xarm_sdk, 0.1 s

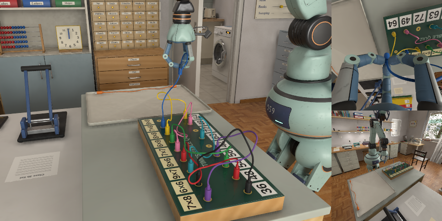R 463 -44 217, 1 -1 -100, 65 76 0, 8, tips 0 -13 133, 11 6 132, -10 5 132. Base. Camera 758 869 436, -24 -90 -37, -97 26 0
arm.set_servo_cartesian([463.0, -43.6, 216.8, -180.0, 1.0, 139.3])
arm.set_gripper_position(49)
arm.move_thumb(0.0, -13.0, 132.6)
arm.move_index(10.7, 6.0, 131.8)
arm.move_middle(-9.5, 5.3, 132.3)
base.move(0.0, 0.0, 0.0)

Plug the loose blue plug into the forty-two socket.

arm.set_servo_cartesian([440.1, 6.3, 215.7, -179.7, 0.6, 124.9])
arm.set_gripper_position(3)
arm.move_thumb(0.0, -6.3, 128.4)
arm.move_index(3.2, 1.3, 126.4)
arm.move_middle(-0.3, 0.7, 125.9)
base.move(0.0, 0.2, 0.0)
